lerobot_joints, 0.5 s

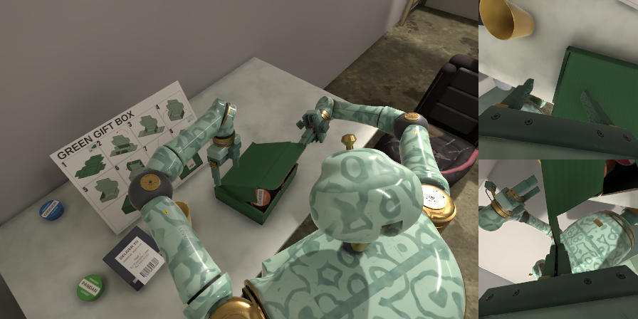R joints 88 52 -103 72 -41 119 -32, 435 -214 1116, -47 88 1, -41 -21 -89, 2. L joints 108 12 -100 77 -107 118 52, 470 52 1091, -22 8 -97, 45 -87 -17, 90. Torso joints 364. Base. Camera -20 263 1835, 55 -29 -79, -48 -88 -1
{"right_j1.pos": 87.9, "right_j2.pos": 51.6, "right_j3.pos": -102.6, "right_j4.pos": 72.5, "right_j5.pos": -41.4, "right_j6.pos": 119.4, "right_j7.pos": -32.3, "right_grip.pos": 2, "left_j1.pos": 108.3, "left_j2.pos": 12.3, "left_j3.pos": -99.9, "left_j4.pos": 77.1, "left_j5.pos": -106.7, "left_j6.pos": 117.8, "left_j7.pos": 51.9, "left_grip.pos": 82, "t1.pos": 364.4, "forward.pos": 0.0, "left.pos": 0.0, "turn_left.pos": 0.0}

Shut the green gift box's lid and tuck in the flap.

{"right_j1.pos": 83.9, "right_j2.pos": 52.5, "right_j3.pos": -99.9, "right_j4.pos": 72.7, "right_j5.pos": -44.3, "right_j6.pos": 119.7, "right_j7.pos": -46.5, "right_grip.pos": 0, "left_j1.pos": 101.2, "left_j2.pos": 1.8, "left_j3.pos": -100.6, "left_j4.pos": 61.6, "left_j5.pos": -115.4, "left_j6.pos": 101.5, "left_j7.pos": 56.2, "left_grip.pos": 82, "t1.pos": 364.4, "forward.pos": 0.0, "left.pos": 0.0, "turn_left.pos": 0.0}
